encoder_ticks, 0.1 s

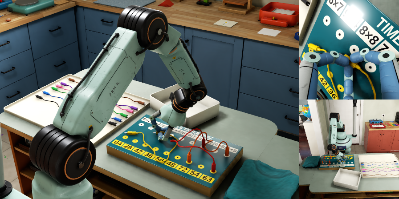R joints 7 37 100 40 51 43, 467 59 845, -7 50 -87, 14 -85 -50, 8, tips 0 -9 126, 12 4 130, -13 6 131. Torso joints 248. Base. Camera -538 -620 1669, 71 51 -49, 57 -82 -2
2130,2464,3185,2504,2628,2540,8,0,-9,126,12,4,130,-13,6,131,248,0,0,2048

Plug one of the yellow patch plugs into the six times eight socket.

2130,2460,3185,2501,2630,2543,0,0,-10,129,0,2,122,-1,1,122,248,0,0,2048
